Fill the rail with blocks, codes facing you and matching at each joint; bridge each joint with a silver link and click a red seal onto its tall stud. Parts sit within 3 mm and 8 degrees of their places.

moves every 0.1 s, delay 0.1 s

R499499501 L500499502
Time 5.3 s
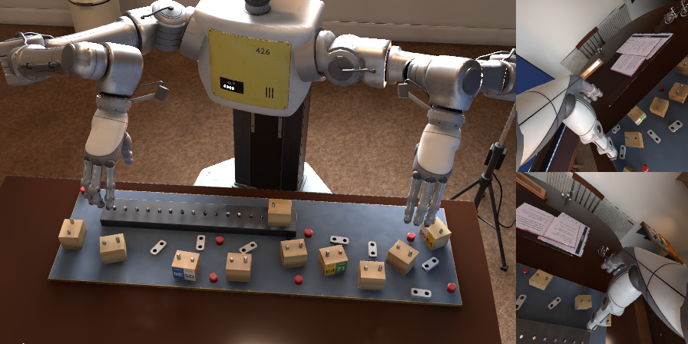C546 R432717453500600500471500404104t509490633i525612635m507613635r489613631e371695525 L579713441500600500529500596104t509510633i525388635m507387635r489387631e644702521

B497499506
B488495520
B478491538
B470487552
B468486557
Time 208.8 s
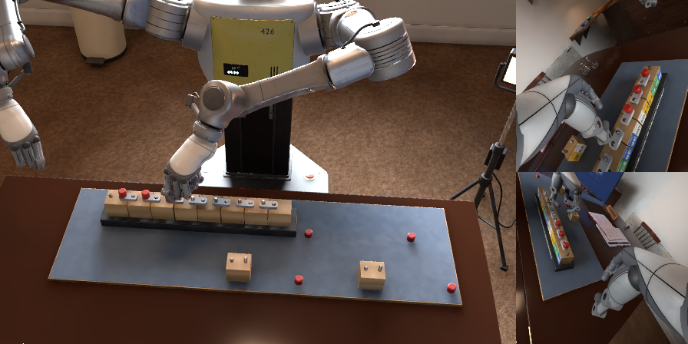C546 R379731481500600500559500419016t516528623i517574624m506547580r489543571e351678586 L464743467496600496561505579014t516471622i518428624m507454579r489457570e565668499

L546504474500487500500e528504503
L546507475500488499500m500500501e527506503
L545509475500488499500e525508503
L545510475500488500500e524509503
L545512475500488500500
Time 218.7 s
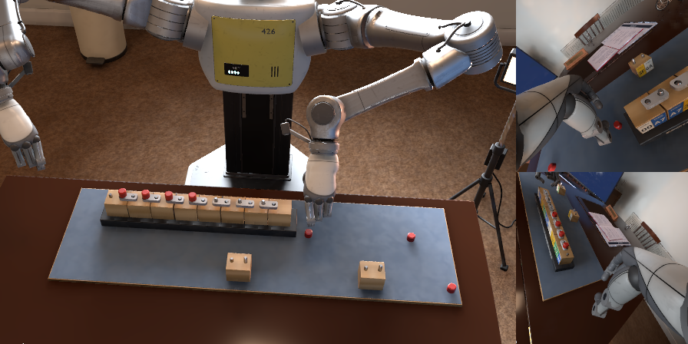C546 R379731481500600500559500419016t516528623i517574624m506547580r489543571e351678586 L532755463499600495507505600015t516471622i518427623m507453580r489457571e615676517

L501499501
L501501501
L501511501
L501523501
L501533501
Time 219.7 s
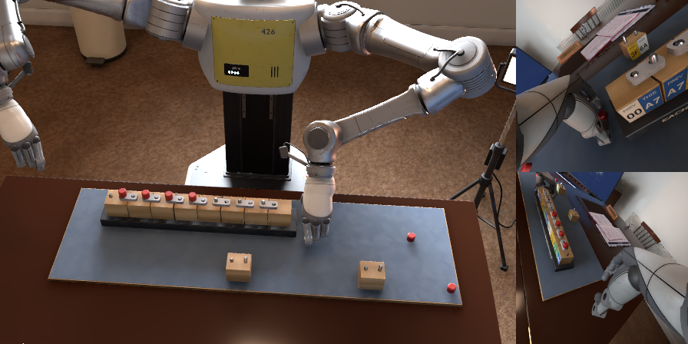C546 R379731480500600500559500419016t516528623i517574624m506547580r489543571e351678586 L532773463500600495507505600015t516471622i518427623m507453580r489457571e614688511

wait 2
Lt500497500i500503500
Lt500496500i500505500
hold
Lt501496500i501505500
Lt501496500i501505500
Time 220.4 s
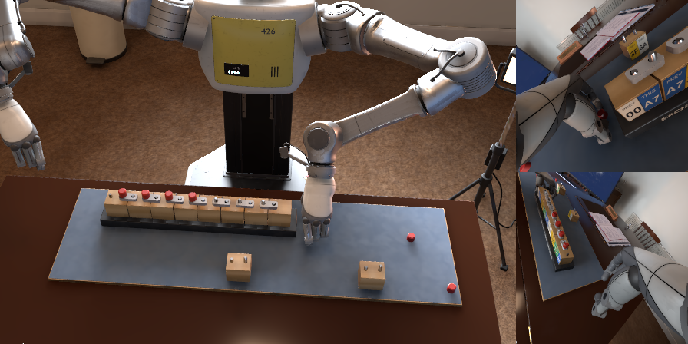C546 R379731481500600500559500419016t516528623i517574624m506547580r489543571e351678586 L532774463500600495507505600011t517469622i518431624m507453580r489457571e614689511

hold
Lt500496500i500505500
Lt500501501i500501500
Lt500498500i500503499m500500499r500500499
L501497502t500495498i501506497m500500496r500500497
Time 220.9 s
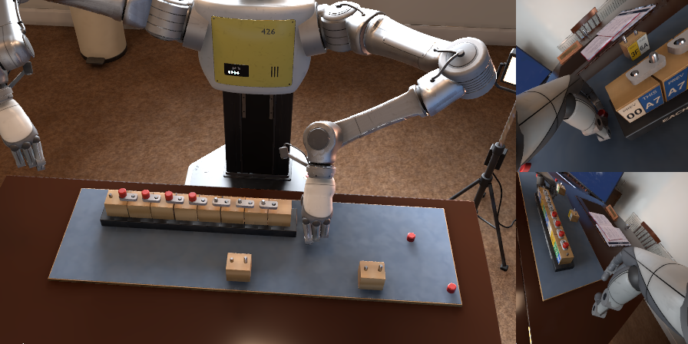C546 R379731481500600500559500419016t516528623i517574624m506547580r489543571e351678586 L532773463499600495507505600006t517465622i518433624m507453580r489457571e614689511

L501493502t500495498
L500488501t500494498i501506497m500500497r500500497
L500483501t500495499i501506498m500500497r500500497
L498475501t500495499m500500497r500500497
L494468502t500495499m500500497r500500497e494478504
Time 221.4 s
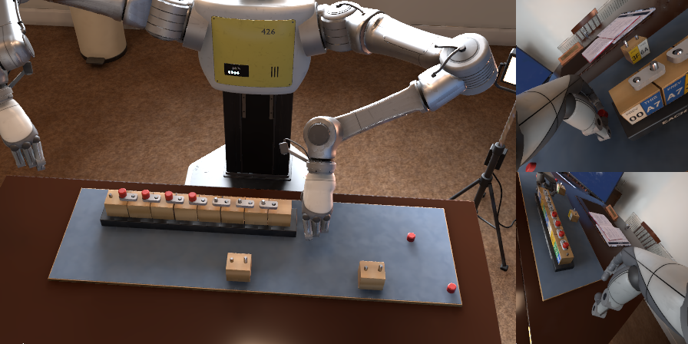C546 R379731480500600500559500419016t516528623i517574624m506547580r489543571e351678586 L532769463499600495507505600005t517464622i519435623m507453576r489456567e615686512

L483463504t500494498i501505498m500500497r500499497e485472500
L471461506
L462466508t500494498m500500497r500499497
L456473509
L452479509t500494499m500500497r500499498e454481484
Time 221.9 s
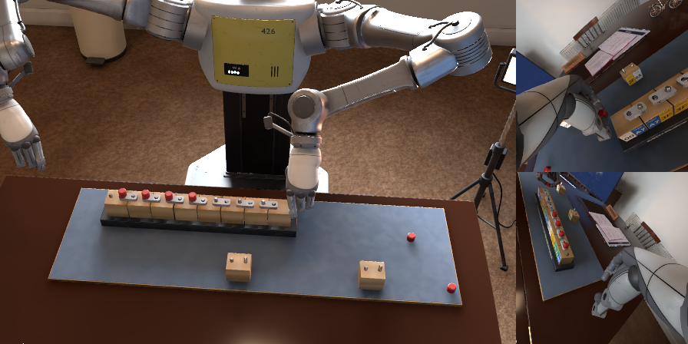C546 R379731481500600500559500419016t516528623i517574624m506547580r489543571e351678586 L520751466499600495507505600005t517465622i519435623m507453571r489455563e606673511

L450484510e451483485
L448488511e449488485
L449492511t500494498m500499499r500499499e449492486
L451499510e450498487
L457507509e454504488
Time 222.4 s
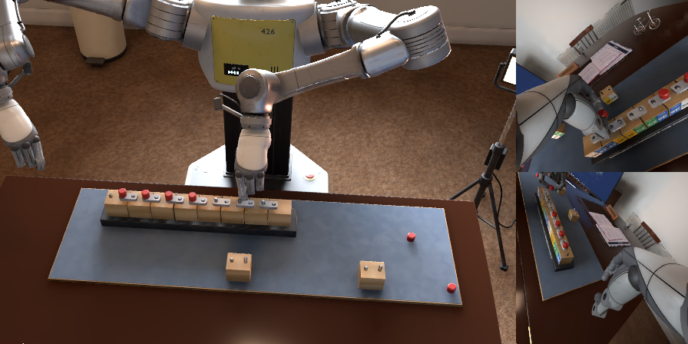C546 R379731480500600500559500419016t516528623i517574624m506547580r489543571e351678586 L493743471500600495507505600005t517464622i519435623m507452568r489454561e580664504

L470514506
L485516504
L496512502
hold
hold
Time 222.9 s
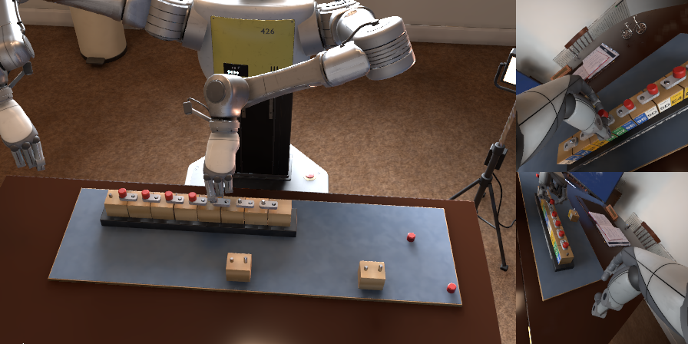C546 R379731480500600500559500419016t516528623i517574624m506547580r489543571e351677586 L478750473500600495507504600005t517464622i519435623m507452568r489454560e565668499

hold
L501501501
L501504501
L501506501
L501507500
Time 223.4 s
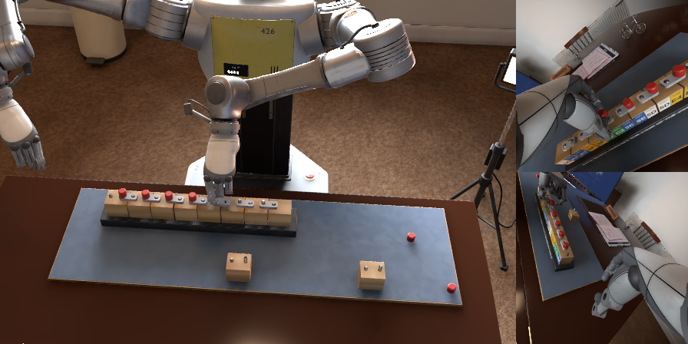C546 R379731481500600500559500419016t516528623i517574624m506547580r489543571e351677586 L478751473500600495507505600005t517464622i519435623m507452568r489454560e565669499

L502508501
L502507501
L501504501
hold
hold
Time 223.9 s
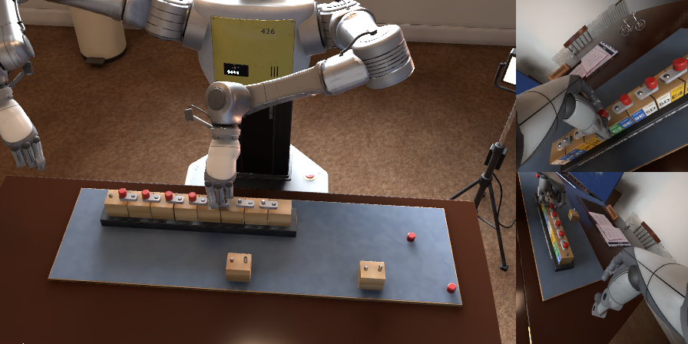C546 R379731480500600500559500419016t516528623i517574624m506547580r489543571e351677586 L479754473500600495507505600005t517464622i519435623m507452568r489454560e564672497

L501499501t500496499i500503499
Lt500499500i500501500
Lt500501500i500499500
hold
Lt500501500
